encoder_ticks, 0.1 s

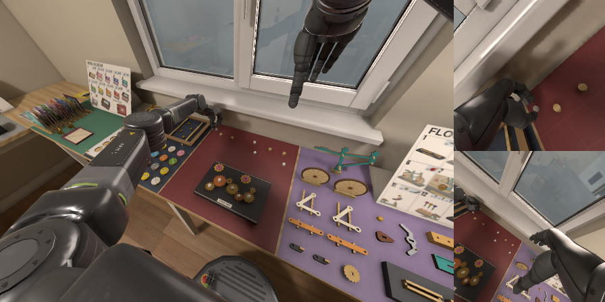R joints 116 9 -65 93 75 -113 78, 436 28 432, 0 0 -100, 100 0 0, 96, tips 15 -12 123, 21 106 124, 4 106 125, -13 107 122, -28 104 102. L joints 82 33 -92 30 104 -40 -19, 708 382 33, 0 0 -100, -99 17 0, 20, tips 15 -29 125, 23 -64 125, 6 -64 125, -10 -40 66, -21 -39 60. Torso joints 249. Camera 108 35 574, 61 29 -74, 40 -92 -3
3368,2154,1311,3111,2899,765,2930,96,15,-12,123,21,106,124,4,106,125,-13,107,122,-28,104,102,2981,2419,996,2393,3233,1590,1836,20,15,-29,125,23,-64,125,6,-64,125,-10,-40,66,-21,-39,60,249

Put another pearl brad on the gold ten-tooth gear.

3367,2154,1311,3111,2899,765,2930,96,15,-12,123,21,106,124,4,106,125,-13,107,122,-28,104,102,2961,2405,1006,2370,3234,1604,1818,20,15,-30,125,24,-64,126,6,-64,125,-10,-40,66,-21,-39,60,249
